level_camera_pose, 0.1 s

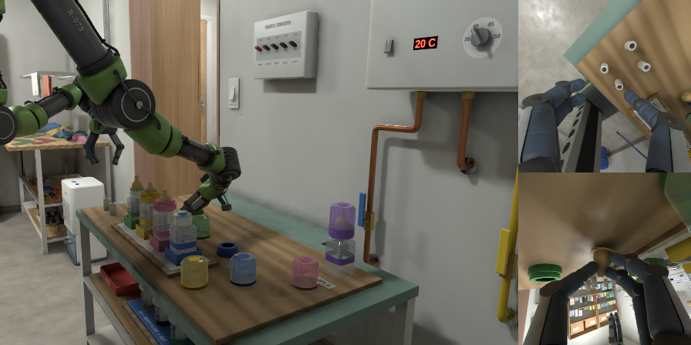R -206 352 1207, -66 73 18, -38 -11 -92, 11, tips 0 -18 145, 12 16 146, -12 6 147. L -503 216 1342, 0 100 0, 98 0 -19, 55, tips 0 37 145, 12 -36 146, -12 -36 147. Base. Camera 400, 0 18 98, 100 -2 0
R448588552434573518462489408011t500500500i500500500m500500500 L374554586500600500598500481055t500500500i500500500m500500500 B500500500

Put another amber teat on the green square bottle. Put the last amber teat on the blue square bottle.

R449590552434573518462489408000t500503499i500498499m500494497 L374554586500600500598500481056
